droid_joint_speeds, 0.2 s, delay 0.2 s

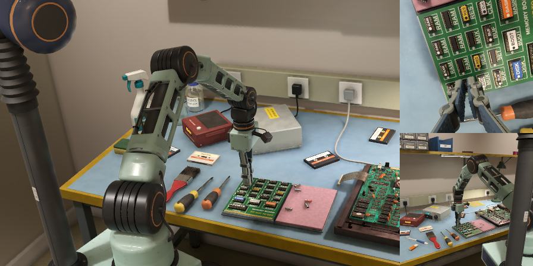R joints -23 53 -15 80 15 50 78, 600 135 861, -1 0 -100, -96 -26 1, 7. Torso joints 377. Base. Camera -585 -769 1815, 65 60 -46, 63 -77 -10

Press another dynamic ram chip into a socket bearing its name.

[0.00, 0.00, 0.00, 0.00, 0.00, 0.00, 0.00, 1.00, 0.001, 0.000, 0.000, 0.00]
